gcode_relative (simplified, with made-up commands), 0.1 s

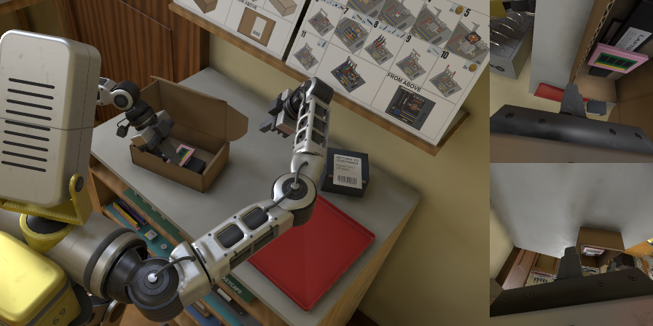R 599 -148 159, 4 58 -82, -91 -31 -26, 0. L 420 16 95, 6 -64 -77, 100 8 1, 0. Base. Camera -213 -483 929, 63 29 -72, 49 -87 7

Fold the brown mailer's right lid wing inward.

T1 G91 G1 X-3.6 Y14.2 Z-0.7 A-0.2 B-0.8 C0.2 S0.0
T2 G91 G1 X0.4 Y-0.9 Z-6.7
